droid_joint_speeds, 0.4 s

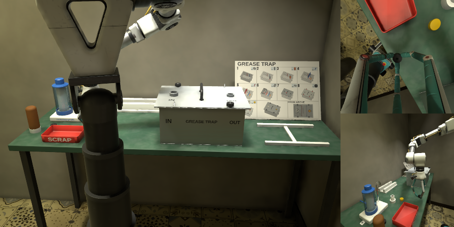R joints 76 16 -115 95 -108 63 -21, 372 35 62, 0 0 -100, 29 -96 0, 22, tips 0 -17 198, 15 9 198, -14 9 199. Torso joints 479. Base. Camera -801 -38 610, 90 -19 -39, -22 -98 -1

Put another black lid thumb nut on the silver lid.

[0.38, 0.13, 0.18, 0.36, 0.32, 0.25, 0.06, 0.96, 0.000, 0.000, 0.000, 0.000, 0.000, 0.000, 0.000, 0.000, 0.000, -0.002, 0.000, 0.000, 0.000]
